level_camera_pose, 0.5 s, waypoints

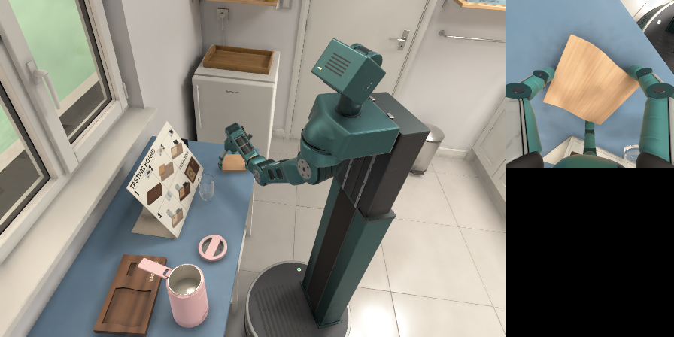R -50 1050 1209, 0 100 -1, 6 -1 -100, 126, tips 0 -67 154, 63 37 154, -64 37 154. Base. Camera 1074, 3 67 74, 100 -4 0
R488762552500600499506499400126t500500500i500500500m500500500 B500500500

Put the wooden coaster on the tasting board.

R473731539500600500518501402112t500510501i483492503m519490503
